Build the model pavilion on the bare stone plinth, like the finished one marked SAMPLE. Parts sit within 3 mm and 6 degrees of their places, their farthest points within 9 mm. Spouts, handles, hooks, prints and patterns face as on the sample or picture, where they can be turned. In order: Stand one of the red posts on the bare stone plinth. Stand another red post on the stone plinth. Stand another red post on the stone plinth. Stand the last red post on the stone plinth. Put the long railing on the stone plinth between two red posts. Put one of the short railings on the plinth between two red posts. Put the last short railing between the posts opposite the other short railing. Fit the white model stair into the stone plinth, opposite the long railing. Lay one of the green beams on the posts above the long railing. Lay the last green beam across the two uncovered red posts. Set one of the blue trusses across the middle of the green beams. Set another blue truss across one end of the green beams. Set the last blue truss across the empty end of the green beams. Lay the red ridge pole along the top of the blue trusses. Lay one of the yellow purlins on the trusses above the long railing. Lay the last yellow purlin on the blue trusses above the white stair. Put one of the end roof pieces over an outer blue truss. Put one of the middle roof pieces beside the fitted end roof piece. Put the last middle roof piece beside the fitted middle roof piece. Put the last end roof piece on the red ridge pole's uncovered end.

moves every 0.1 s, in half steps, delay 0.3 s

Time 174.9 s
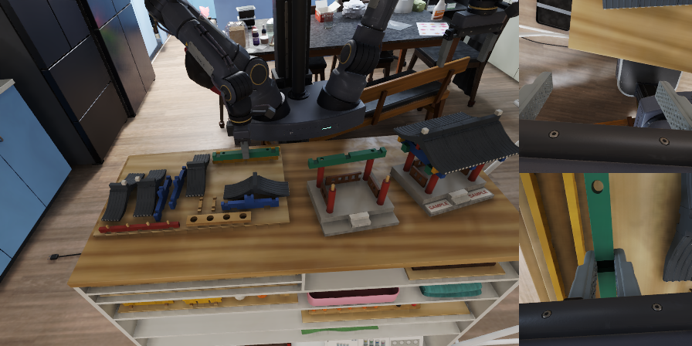C543 R477646432500600500503500400017e430547480 L633594453500600500401500487110e609531527

R586460441e526532405
R584464442498496500500e537530412
R586464443498496500500e546528418
R586462443498496500500e557526422
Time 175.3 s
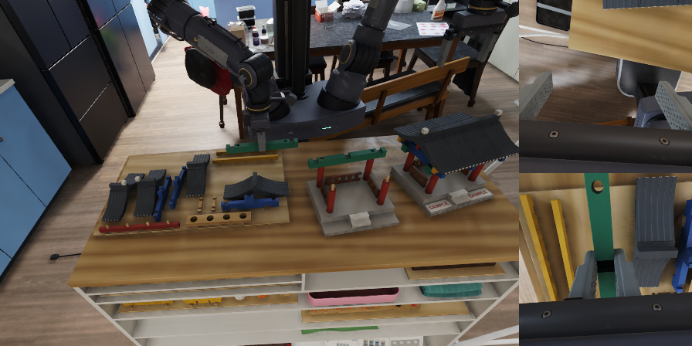C543 R492632421500600501505501400017e434548470 L633594453500600500401500487110e609531527

R586462443e565526426
R584464442498496500500
R586462441498496500500
R584462442500496500500
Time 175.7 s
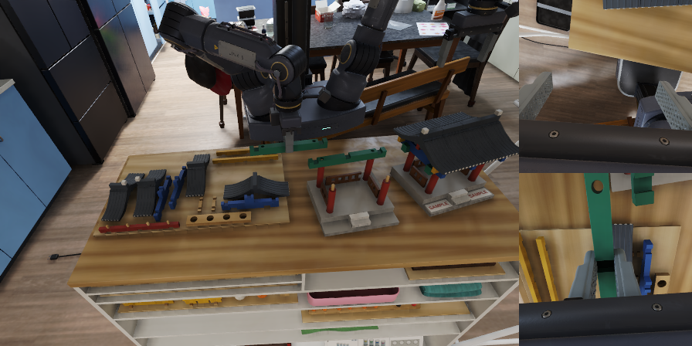C543 R511625408500600500508500400017e444554452 L633594453500600500401500487110e609531527

R583462444500494500500
R584464442498494500500
R584472440
R581484444
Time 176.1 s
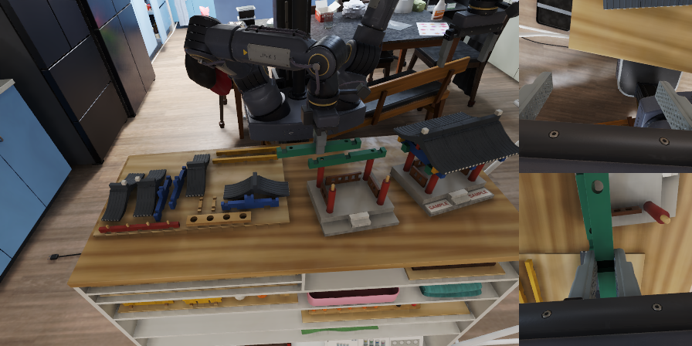C543 R531616394500600501512501401017e466560436 L633594453500600500401500487110e609531528

R565518454
R543550468e552546478
R520560482
R505550495
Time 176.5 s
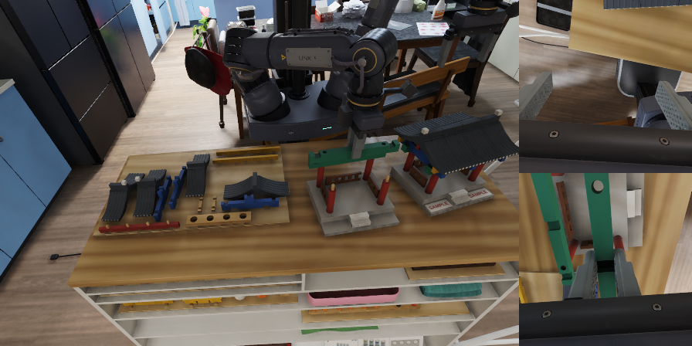C543 R547613383499600501513501401017e484565431 L633594453500600500401500487110e609531528

R498532502
R498520502
R496508501
hold
